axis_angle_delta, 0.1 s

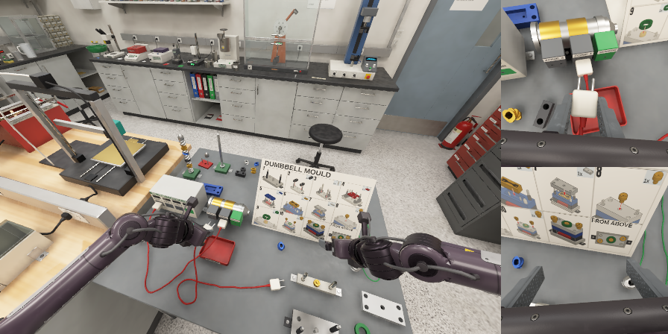R 385 -328 151, 54 -7 -84, -13 -99 0, 110. L 483 117 139, 43 -33 -84, -60 -80 1, 32. Base. Camera 137 -9 756, 73 -7 -68, -10 -100 0

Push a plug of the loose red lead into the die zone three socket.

right position: 0.0 0.0 0.0; rotation: -0.99 0.10 -0.04 0.1
left position: 2.5 1.8 -4.2; rotation: 0.03 0.00 1.00 8.2; gripper: 0.0
base: 0.0 0.0 0.0
